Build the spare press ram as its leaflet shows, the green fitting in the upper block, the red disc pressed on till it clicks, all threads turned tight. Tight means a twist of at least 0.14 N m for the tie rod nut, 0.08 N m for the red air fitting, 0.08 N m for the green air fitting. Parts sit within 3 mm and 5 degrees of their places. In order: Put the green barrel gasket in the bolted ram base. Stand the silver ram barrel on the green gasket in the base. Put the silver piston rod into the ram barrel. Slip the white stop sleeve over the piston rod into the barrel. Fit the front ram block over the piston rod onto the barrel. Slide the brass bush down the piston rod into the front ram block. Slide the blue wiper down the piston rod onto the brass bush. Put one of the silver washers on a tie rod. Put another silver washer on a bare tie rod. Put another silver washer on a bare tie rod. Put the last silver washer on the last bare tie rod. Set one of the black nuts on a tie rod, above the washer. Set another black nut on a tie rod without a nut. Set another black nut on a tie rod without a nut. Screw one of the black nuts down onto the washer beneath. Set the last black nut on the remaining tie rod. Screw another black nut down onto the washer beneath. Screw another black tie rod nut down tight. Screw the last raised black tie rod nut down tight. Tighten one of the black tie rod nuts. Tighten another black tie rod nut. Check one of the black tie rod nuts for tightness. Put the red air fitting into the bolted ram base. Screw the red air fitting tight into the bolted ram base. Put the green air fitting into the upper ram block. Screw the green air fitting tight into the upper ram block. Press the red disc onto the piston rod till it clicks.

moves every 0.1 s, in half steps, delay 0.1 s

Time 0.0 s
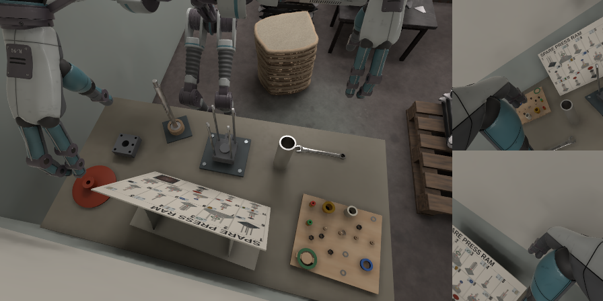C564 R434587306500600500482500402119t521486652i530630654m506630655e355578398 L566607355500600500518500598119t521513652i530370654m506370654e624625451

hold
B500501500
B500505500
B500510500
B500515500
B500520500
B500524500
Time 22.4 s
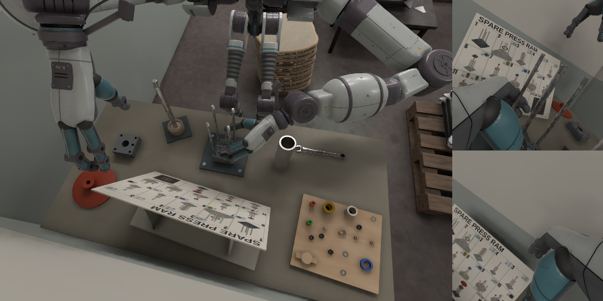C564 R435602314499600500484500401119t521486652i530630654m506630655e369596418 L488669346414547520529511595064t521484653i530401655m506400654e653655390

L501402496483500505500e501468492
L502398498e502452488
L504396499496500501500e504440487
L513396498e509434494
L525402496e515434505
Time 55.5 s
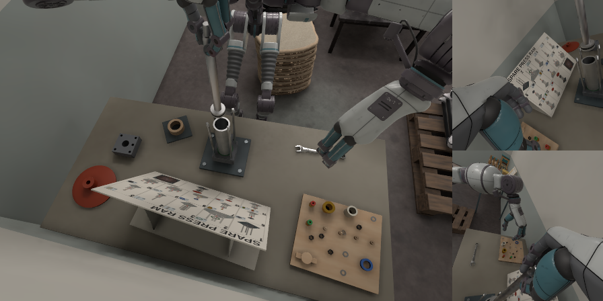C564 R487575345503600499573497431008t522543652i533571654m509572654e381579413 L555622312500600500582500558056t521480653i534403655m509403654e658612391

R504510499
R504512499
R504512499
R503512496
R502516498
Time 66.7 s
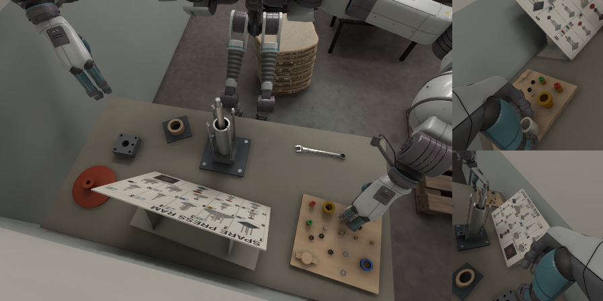C564 R407622365500600501543500409028t522534654i534582655m509583654e344616477 L582688290497600498564503576029t522466654i534416655m509417655e667632402

Lt500496500i500505500m500505500
Lt500497499i500501500m500502499
Lt500491497i499504499m500505498
Lt501484495i499506498m500507497
Lt501483495i499507498m500508497
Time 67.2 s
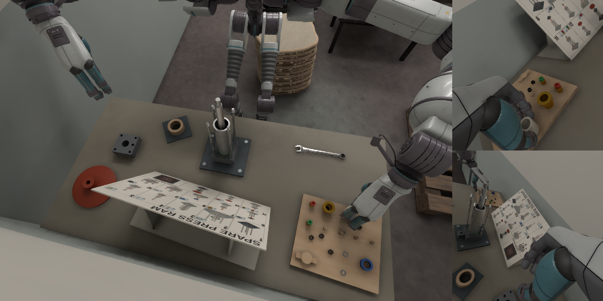C564 R407622365500600501543500409028t522534654i534582655m509583654e344616477 L582688290497600498564503576021t522463653i533421655m509421655e667632402

Lt501483495i499509497m500509496
hold
Li499508498
L500496500
L498480502
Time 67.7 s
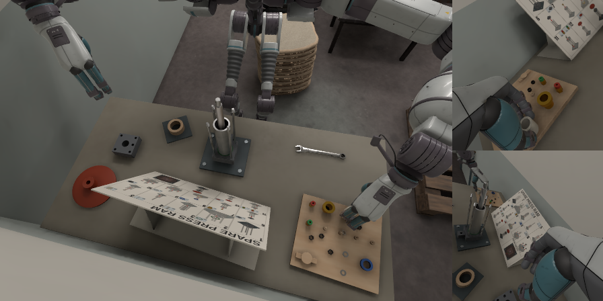C564 R407622365500600501543500409028t522534654i534582655m509583654e344616477 L582688290497600498564503576020t521462653i534421654m509422654e667632402

L495460503
L482440511500498500500
L464430520500496500500
L444428530500492500500e496476491
L430430538500490500500e492474486
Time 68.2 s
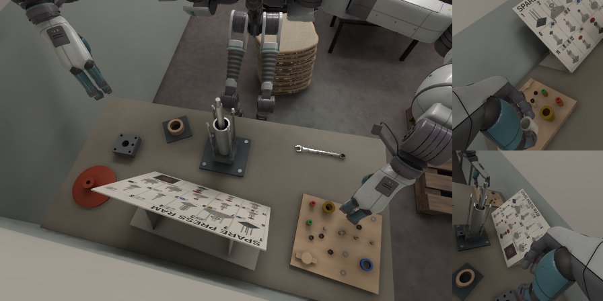C564 R407622365500600501543500409028t522534654i534582655m509583654e344616477 L577675293497600498563504578020t521462653i534421654m509422654e667630402

L423432545500490500500e491478484
L420434547500490500500e484480477
L423436545502490500500e482480474
L421434545502490500500e475476467
L421438545500488500500e470476462
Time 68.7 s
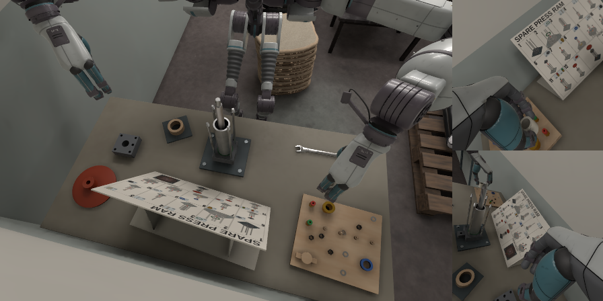C564 R407621365500600501543500409028t522534654i534582655m509583654e344616477 L557658304497600497555504583020t521462653i534421654m509422654e664624397

L419436544500488500500e469476460
L420436547500490500500t502483496e465470459
L420434547500490500500e459464456
L420434547500490500500
L421436545502490500500
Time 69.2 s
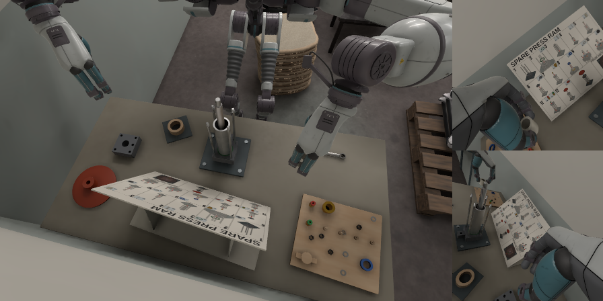C564 R407622365500600501543501410028t522534654i534582655m509583654e344616477 L537641317497600497546504589020t522462653i534421654m509422654e655617387

L421434543500490500500
L421436545500490500500t502485496e437448454
L420436547500490500500t502486496m499508498
L420434547500488500500i499507498m499507498
L421434545500488500500
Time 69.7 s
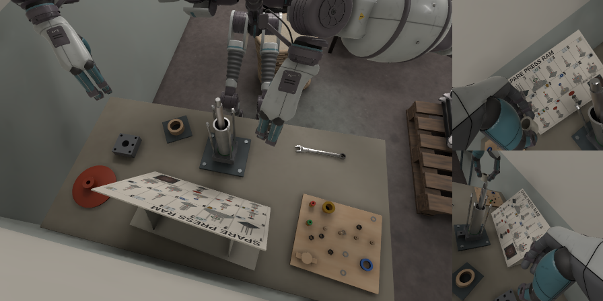C564 R407622365500600501543501409028t522534654i534582655m509583654e344616477 L516624329497600496537504593020t522462653i534421654m509422655e639605375

L421436545500490500500t502487496e421436465
L421436545500490500500i499506498
L420438547500490500500
L423456543500490500500t501486496i498507498
L430476538500492500500t501484496i498508498m500508497e426458483
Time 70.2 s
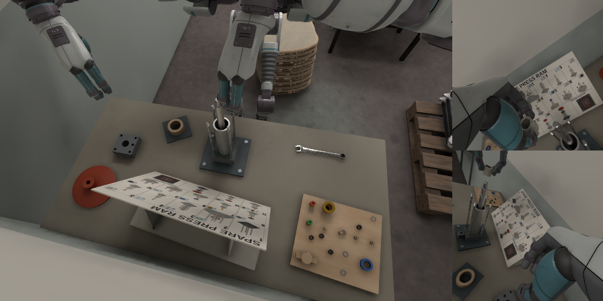C564 R407622365500600501543501409028t522534654i534582655m509583654e344616477 L496608341497600496528504596020t523462653i534421654m509422655e618590366

L452504528500494500500t501483495e451476489
L473520515500496500500
L491520504
hold
hold
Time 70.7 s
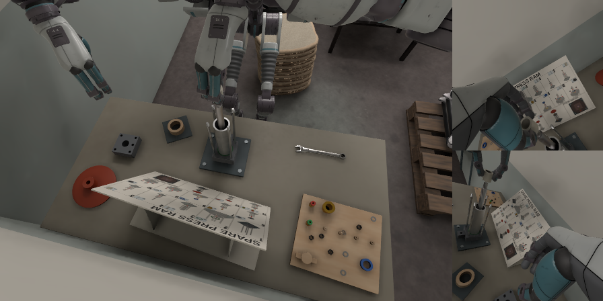C564 R407622365500600501543500409028t522534654i534582655m509583654e344616477 L487609346498600496524504597020t522462653i533421654m509422655e606584363

hold
L500500502
L500504502
L500510500
L500512500
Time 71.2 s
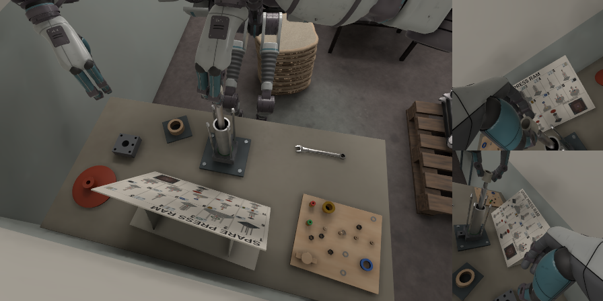C564 R407622365500600501543500409028t522534654i534582655m509583654e344616477 L487610346498600496524504597020t522462653i533421654m509422655e606585362

L500512500
L500510500
L500510500
L500510500
L500512500
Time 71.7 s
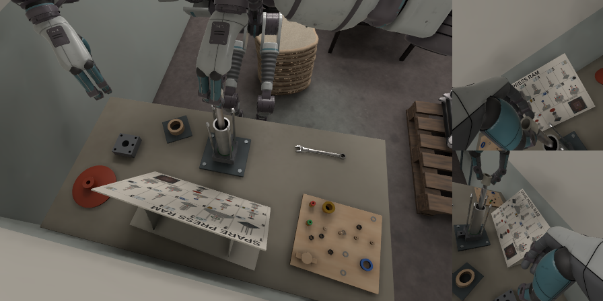C564 R407622365500600501543500409028t522534654i534582655m509583654e344616477 L487613346498600496524504597020t522462653i533421654m509422655e606586362

L500512500
L500510500
L500510500
L500510500
L500510500
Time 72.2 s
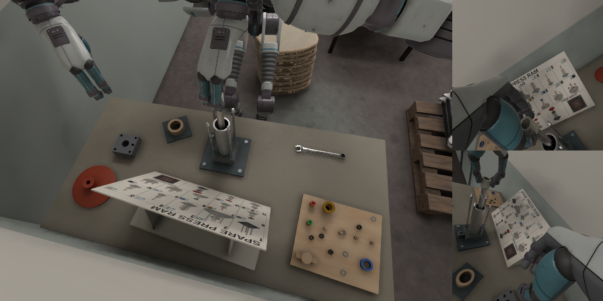C564 R407622365500600501543500409028t522534654i534582655m509583654e344616477 L487616346498600496524504597020t522462653i533421654m509422655e607588362

L500510500
L500510500
L500510500
L500508500
hold
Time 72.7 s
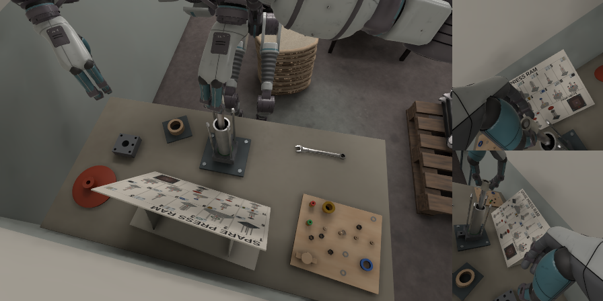C564 R407622365500600501543500409028t522534654i534582655m509583654e344616477 L487618346498600496524504597020t522462653i533421654m509422655e607589361

hold
hold
L500510500
L498524498
L498544498
L500558500e505524495
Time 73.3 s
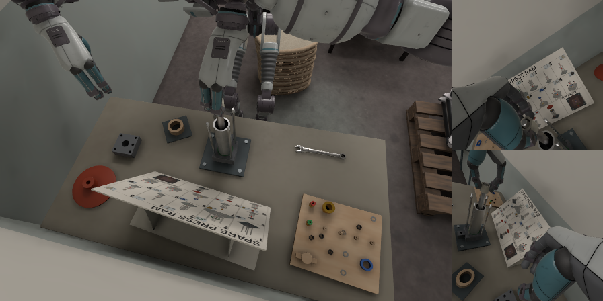C564 R407622365500600501543500409028t522534654i534582655m509583654e344616477 L487622345498600496524504597020t522462653i533421654m509422655e607591361

L500566500
L500566500
L500556500
L500542500
L500528500
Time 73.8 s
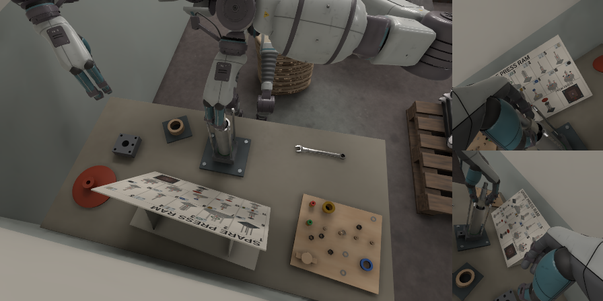C564 R407622365500600501543500409028t522534654i534582655m509583654e344616477 L487637345498600496524504597020t522462653i533421654m509422655e608599359

L500522502
L500512500
hold
L500502500
Le502492502
hold
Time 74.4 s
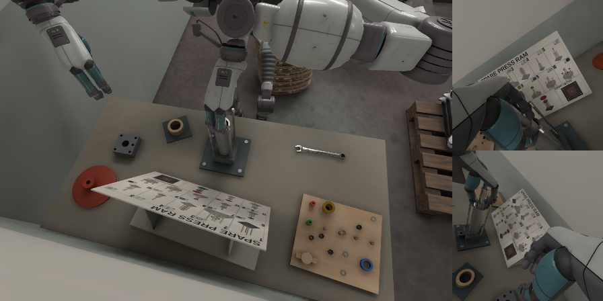C564 R407622365500600501543500409028t522534654i534582655m509583654e344616477 L487641346498600496524504597020t522462653i533421654m509422655e609602358

hold
Lt501488496i499506498m500506497
Lt500496499i500502499m500502499
Lt500501500i500499500m500499500
hold
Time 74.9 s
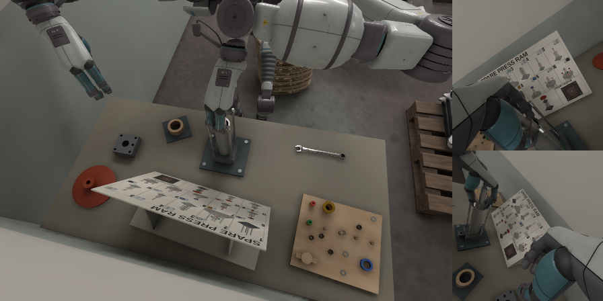C564 R407622365500600501543500409028t522534654i534582655m509583654e344615477 L487641346498600496524504597022t522463653i534421654m509422654e609601359

Li500499500m500499500
Lt500501500i500499500m500499500
Lt500503500i500497500m500497500
Lt500506500i500494500m500493500
Li500495500m500494500
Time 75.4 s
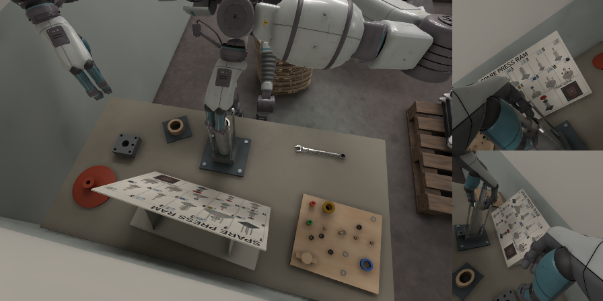C564 R407622365500600501543500409028t522534654i534582655m509583654e344615477 L487641346498600496524504597028t522466653i534418654m509418655e609601359

Li500498500m500497500
hold
hold
R496514497500506500500t500498500i500502500m500501500 L500480500
R495532495500512500500t500495500i500505500m500505500 L500456500
R491550492498516500500t500492500i500508500m500508500 L500428500
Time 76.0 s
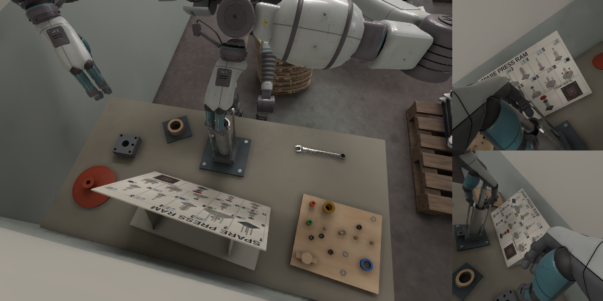C564 R407622365500600501541500409029t522533654i534582655m509583654e344616478 L487640346498600496524504597036t522470653i534414654m509414655e609600359

R488564490498520500500t500490500i500510500m500510500 L500414502e496456509
R484576489498526500500t500489500i500511500m500510500 L500404500e494446513
R484584487498528500500t500489500i500511500m500511500 L500406500
R482586485498528502500t500489500i500511500m500511500 L509408494
R482590485498528502500t500489500i500511500m500511500 L525418486
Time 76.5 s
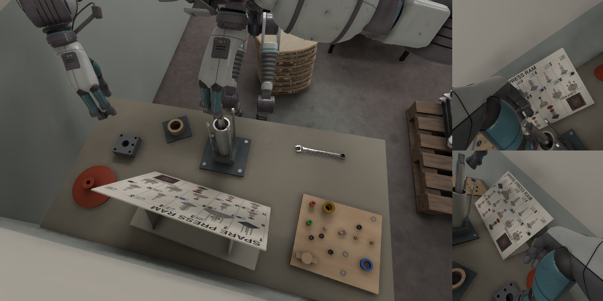C564 R403639362501600500522499403058t521519654i534597655m509598654e343620483 L487618346498600496524504597036t522470653i534414654m509414655e607589361

R484588485496530501500t500488500i500511500m500511500 L558452474502500500500e547492523
R486588485496530501500t500489500i500509500m500509500 L586492461502500498500t499500500e576516528
R486586485498530502500i500506500m500506500 L604518452e592534533
R486586485498528500500 L605524450502500500500
R484578487498526500500 L602528451
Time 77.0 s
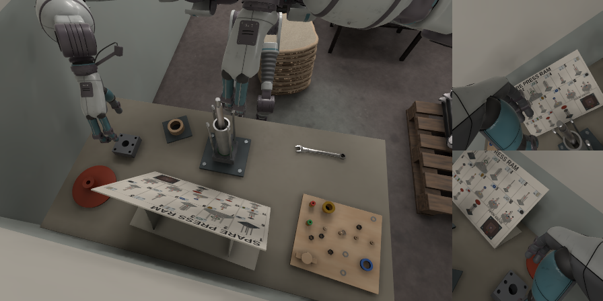C564 R399662358500600498496498400090t521502654i534613655m509613654e343623485 L503608338498600497524503597036t521470653i534414654m509414655e621589367

R486566489498522502500 L600526453502500498500
R489550492498516502500 L600526453e575536544
R495534495498510502500 L600526451502500498500e573532548
R498516498500506502500 L602526451e568534549
Re501494496 L602526453e562538550
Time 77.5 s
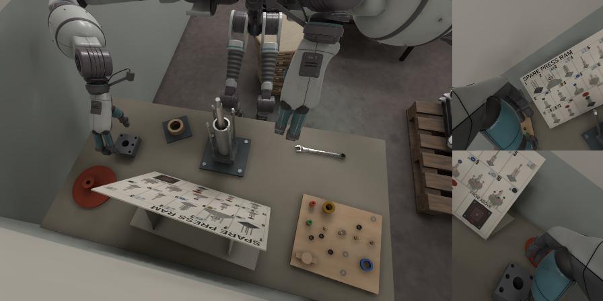C564 R396678356500600496479496402092t521501654i534614655m509614654e343626484 L529615325499600499524501597036t521470653i534414654m509414655e642601378

R500500498500500500500 L596524454502498498500e553534542
L587524459e544526538
L565518469e531516530
L545512478
L522506490
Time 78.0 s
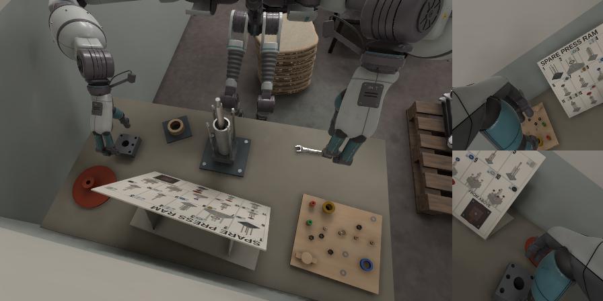C564 R396678355499600496478496402092t521501654i534614655m509614654e343625484 L552622314499600501524499597036t521470653i534414654m509414655e655608388

hold
L500500500
hold
R500502500
R500514500
R502528500
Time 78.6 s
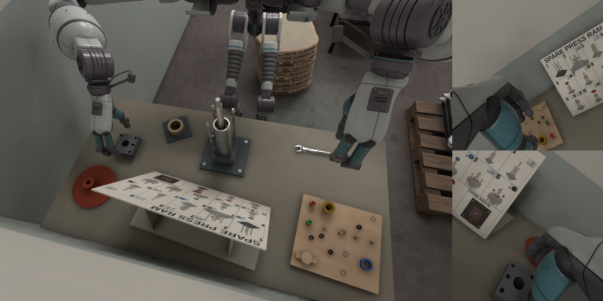C564 R396678355499600496478496402092t521501654i534614655m509614654e343626484 L555622313500600500524500597036t521470653i534414654m509414655e656609390

R502534500
R502532500
R500528500
R500528500
R500526500
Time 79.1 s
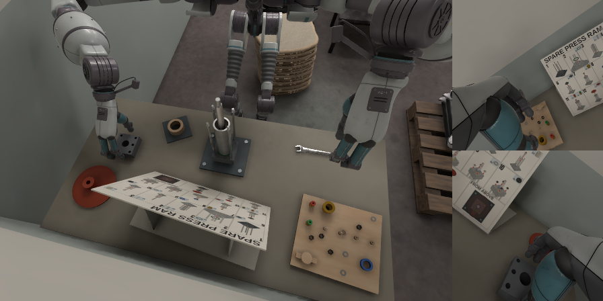C564 R396686355500600497478497402092t521501654i534614655m509614654e343627483 L555622313500600500524500597036t521470653i534414654m509414655e656609390

R500524500
hold
hold
R500500500
Rt500501500i500497500m500497500
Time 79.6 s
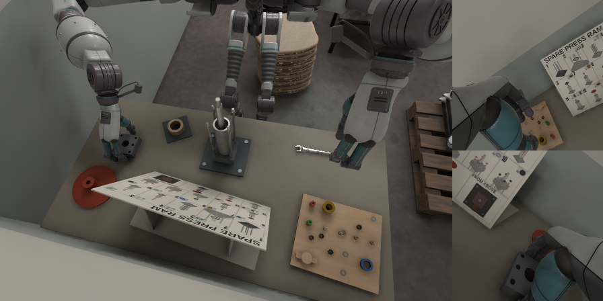C564 R396690355500600496478496402092t521501654i534614655m509614654e343628483 L555622313500600500524500597036t521470653i534414654m509414655e656609390

Rt500505500i500494500m500493500
Rt500508500i500491500m500490500
Rt500510500i500490500m500495500
Rt500509500i500495500m500495500
Rt500499500i500499500m500498500
Rt501512500i499494500m500492499
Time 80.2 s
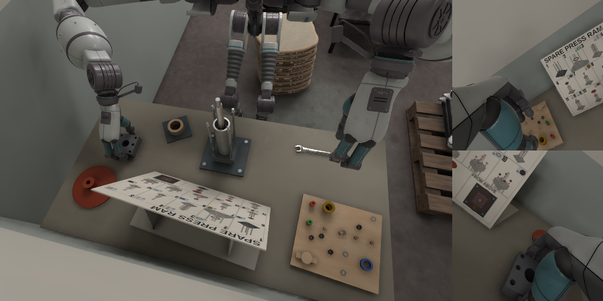C564 R396691355500600496478496402075t521510654i534605655m509605655e343628483 L555622313500600500524500597036t521470653i534414654m509414655e656609390

Rt502526497i499487499m500486497
Rt502533496i499483499m500484497
hold
Rt502535494i499480498m499480496
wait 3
Rt501531496i499483498m500483497
R500488502t501527497i499485499m500485498
R500468500t501524498i499487499m500487498
R511446498500494500500t501521498i499488499m500488498
R529428497500484500500t501521498i499489499
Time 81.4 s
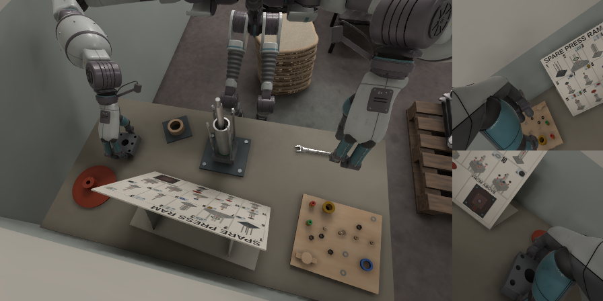C564 R396689356500600497478497402072t521511653i534603655m509603655e343628484 L555622313500600500524500597036t521470653i534414654m509414655e656609390

R550422495500476500500
R567416492500468500500t501522498
R577418492500464500500e501480464
R579416492500462500500
R579414492500462500500
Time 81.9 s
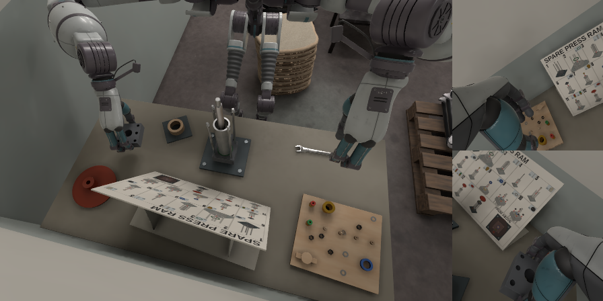C564 R409670354500600496501496400072t522510653i534603655m509603655e344625478 L555622313500600500524500597036t521470653i534414654m509414655e656609390

R579414492500460498500
R579414490500460498500
R579414490500462498500e514470433
R579416490500462498500
R579414492500462500500
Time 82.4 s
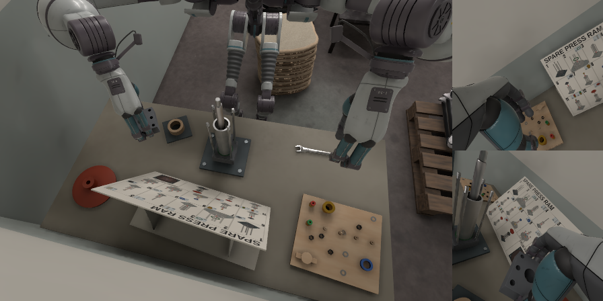C564 R430648352501600496535496406072t522510653i534603655m509603655e346619463 L555622313500600500524500597036t521470653i534414654m509414655e656609389

R579416492500462500500
R579416492500462498500
R579416490500462498500e532464424
R579416490500462500500e539462418
R579414490500462500500e543460418
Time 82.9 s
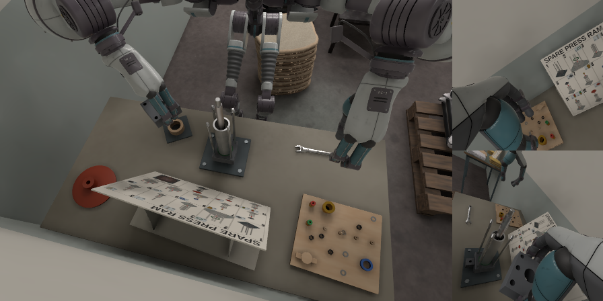C564 R450627349502600497565496424072t522510653i534603655m509603655e352611443 L555622313500600500524500597036t521470653i534414654m509414655e656609389

R579416492502462498500e550464416
R581418490500462498500e553464418
R585428491500460500500e562466414
R587446489500458500500e564476416
R591480490500456500500e566492416
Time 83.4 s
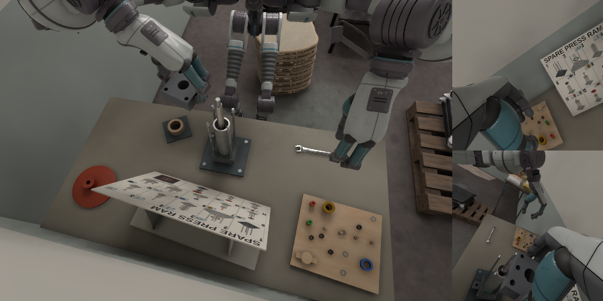C564 R471606347503600498587496451072t522510653i534603655m509603655e365601422 L555622313500600500524500597036t521470653i534414654m509414655e656609389

R577510492500462500500e553506434
R550526495500476500500e531510461
R523524498500488498500
R506510501500496498500
hold
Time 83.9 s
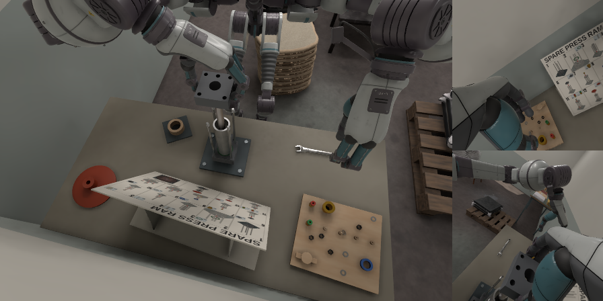C564 R487608345503600499597497477072t522510653i534603655m509603655e377602407 L555623312500600501524500597036t521470653i534414654m509414655e656609389

hold
hold
R502510500498502502500
R502524502
R502542502498502502500
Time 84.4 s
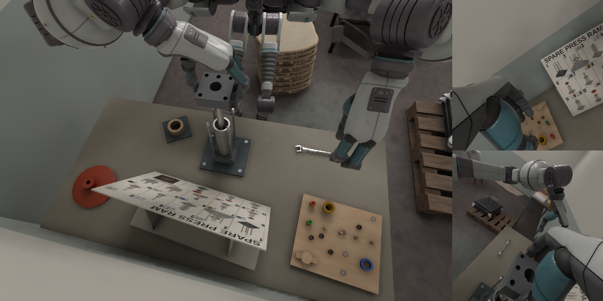C564 R488609345503600499597496477072t522510653i534603655m509603655e376603407 L555622313500600500524500597036t521470653i534414654m509414655e656609390

R500554500
R500560500e486530508
R500556500e486526510
R500546502e491520506
R500532502e493516505
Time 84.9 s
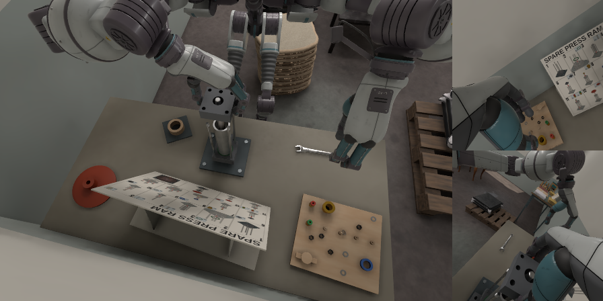C564 R488623345503600498597497476072t522510653i534603655m509603655e374609409 L555623313500600501524500597036t521470653i534414654m509414655e656609389

R500518502e495510503
Re497498504
hold
hold
hold
